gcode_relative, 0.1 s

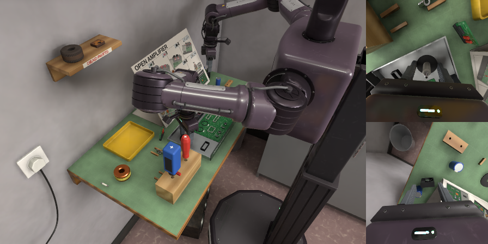R 532 -384 63, 0 -1 -100, -54 84 0, 56. L 398 93 18, 0 0 -100, 86 -51 0, 54. Base. Camera 33 731 804, 37 -62 -69, -86 -51 -1

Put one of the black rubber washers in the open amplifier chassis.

T1 G91 G1 X-0.4 Y0.1 Z-4.0
T2 G91 G1 X0.0 Y0.0 Z0.0 A0.0 B0.0 C0.0 S45.6
